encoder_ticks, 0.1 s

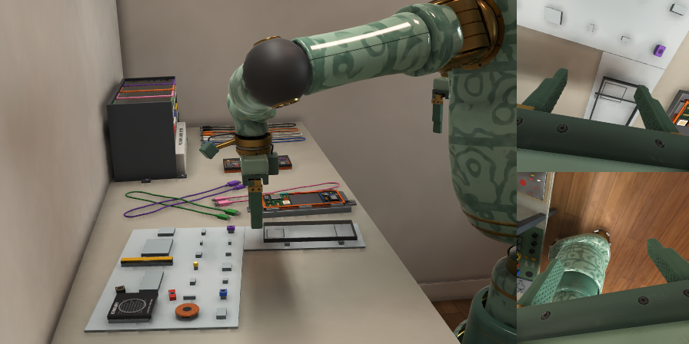R joints 102 61 -109 128 -126 91 -139, 379 -254 890, -1 0 -100, 0 -100 0, 110. L joints 75 83 -89 119 100 -84 115, 369 403 839, 1 0 -100, 80 -61 0, 88. Torso joints 294. Base. Camera -504 1121 1285, 73 -61 -31, -65 -76 -3
3209,2745,804,3509,617,3084,466,110,2899,2994,1034,3401,3184,1088,3360,88,294,0,0,2048

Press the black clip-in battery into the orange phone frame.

3209,2744,804,3509,616,3084,466,110,2884,3055,1046,3348,3212,1123,3225,88,294,0,0,2048
